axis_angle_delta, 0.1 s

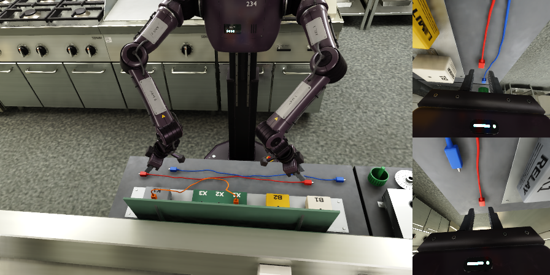R 476 -370 66, -1 -55 -83, 100 -2 0, 32. L 475 251 67, 0 54 -84, -100 -1 0, 32. Base. Camera 1214 38 1074, -67 -14 -73, -12 99 -8

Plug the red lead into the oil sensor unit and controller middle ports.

right position: 0.0 -0.3 -0.5; rotation: 0.28 -0.73 -0.63 0.1
left position: 0.0 0.2 -0.5; rotation: -0.67 -0.43 0.61 0.1
base: 0.0 0.0 0.0
